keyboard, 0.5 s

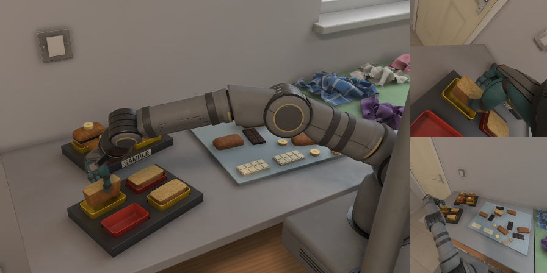R -238 606 808, 0 100 0, -71 0 71, 31, tips 12 16 104, 18 59 105, 4 60 105. Base. Camera 693, 0 51 86, 100 -1 0

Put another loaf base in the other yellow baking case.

> a1 f28 x15 thumb 0 -3 0 index 0 2 0 middle 0 1 1
